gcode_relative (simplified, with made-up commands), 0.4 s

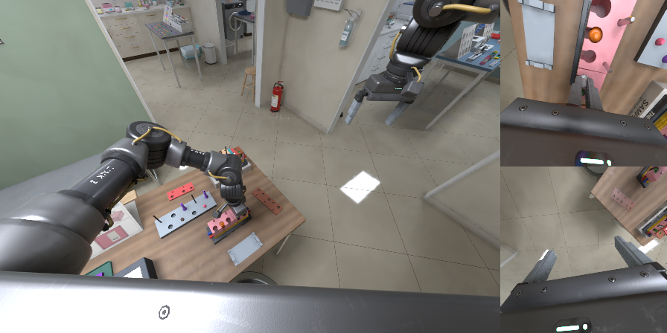R 560 -337 1315, 0 0 -100, 0 100 0, 110. L 421 76 918, 0 0 -100, 80 61 0, 9. Base. Camera 126 3 1620, 62 3 -78, 4 -100 0

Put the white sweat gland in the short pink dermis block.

T2 G91 G1 X0.0 Y-0.1 Z-5.2 A0.0 B0.0 C0.0 S0.0
